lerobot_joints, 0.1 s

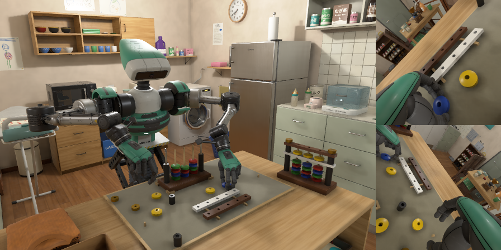R joints 110 71 -95 106 91 -56 5, 548 -259 148, 0 0 -100, 86 50 1, 46, tips 15 16 124, 23 77 125, 7 77 126, -10 41 66, -21 39 59. L joints 98 42 -101 100 56 -54 57, 584 92 25, 0 -1 -100, -97 26 0, 33, tips 15 -20 125, 24 -68 126, 6 -70 125, -10 -40 66, -21 -39 59. Torso joints 206. Base. Camera 1298 -607 557, -78 56 -27, 59 81 -2
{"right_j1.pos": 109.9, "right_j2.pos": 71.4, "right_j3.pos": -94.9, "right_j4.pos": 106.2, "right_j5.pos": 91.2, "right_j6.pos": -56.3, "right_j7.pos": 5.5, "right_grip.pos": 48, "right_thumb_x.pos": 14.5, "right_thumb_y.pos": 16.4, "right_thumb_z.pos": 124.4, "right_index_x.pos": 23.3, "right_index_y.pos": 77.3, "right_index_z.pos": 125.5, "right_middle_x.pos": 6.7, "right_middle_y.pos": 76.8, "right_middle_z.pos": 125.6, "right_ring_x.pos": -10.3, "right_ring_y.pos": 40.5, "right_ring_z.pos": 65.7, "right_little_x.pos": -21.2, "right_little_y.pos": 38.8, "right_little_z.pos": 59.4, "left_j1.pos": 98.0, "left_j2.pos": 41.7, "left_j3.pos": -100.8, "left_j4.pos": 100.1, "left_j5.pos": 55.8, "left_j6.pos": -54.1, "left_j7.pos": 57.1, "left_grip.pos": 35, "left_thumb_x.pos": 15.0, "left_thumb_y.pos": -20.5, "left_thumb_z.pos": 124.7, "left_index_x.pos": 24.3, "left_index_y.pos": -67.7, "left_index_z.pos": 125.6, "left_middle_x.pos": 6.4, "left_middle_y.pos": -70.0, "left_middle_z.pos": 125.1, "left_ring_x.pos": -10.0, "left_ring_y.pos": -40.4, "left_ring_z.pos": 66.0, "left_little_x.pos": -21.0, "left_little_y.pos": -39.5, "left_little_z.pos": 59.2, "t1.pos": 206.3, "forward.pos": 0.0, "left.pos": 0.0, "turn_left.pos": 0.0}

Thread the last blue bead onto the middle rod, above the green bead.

{"right_j1.pos": 109.9, "right_j2.pos": 71.4, "right_j3.pos": -94.9, "right_j4.pos": 106.2, "right_j5.pos": 91.2, "right_j6.pos": -56.3, "right_j7.pos": 5.5, "right_grip.pos": 48, "right_thumb_x.pos": 14.5, "right_thumb_y.pos": 16.1, "right_thumb_z.pos": 124.4, "right_index_x.pos": 23.3, "right_index_y.pos": 77.2, "right_index_z.pos": 125.5, "right_middle_x.pos": 6.6, "right_middle_y.pos": 77.4, "right_middle_z.pos": 125.6, "right_ring_x.pos": -10.4, "right_ring_y.pos": 40.6, "right_ring_z.pos": 65.7, "right_little_x.pos": -21.6, "right_little_y.pos": 38.7, "right_little_z.pos": 59.5, "left_j1.pos": 98.4, "left_j2.pos": 41.8, "left_j3.pos": -100.6, "left_j4.pos": 100.3, "left_j5.pos": 56.3, "left_j6.pos": -54.5, "left_j7.pos": 56.8, "left_grip.pos": 18, "left_thumb_x.pos": 16.1, "left_thumb_y.pos": -34.2, "left_thumb_z.pos": 122.2, "left_index_x.pos": 23.2, "left_index_y.pos": -64.9, "left_index_z.pos": 124.6, "left_middle_x.pos": 6.4, "left_middle_y.pos": -67.6, "left_middle_z.pos": 124.1, "left_ring_x.pos": -10.0, "left_ring_y.pos": -40.4, "left_ring_z.pos": 63.5, "left_little_x.pos": -21.0, "left_little_y.pos": -39.5, "left_little_z.pos": 57.2, "t1.pos": 206.3, "forward.pos": 0.1, "left.pos": 0.0, "turn_left.pos": 0.0}
